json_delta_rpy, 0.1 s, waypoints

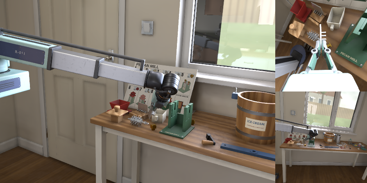R 407 -656 124, 52 51 -69, 43 -85 -30, 3. Base. Camera -742 -1102 540, 87 41 -26, 43 -90 3

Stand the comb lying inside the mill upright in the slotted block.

{"arm": {"position": {"x": 25.3, "y": 28.2, "z": -4.1}, "rotation": {"roll": -3.9, "pitch": -2.1, "yaw": 10.8}, "grip": 0.00}, "base": {"forward": -0.4, "left": 0.0, "turn_left": 0.0}}
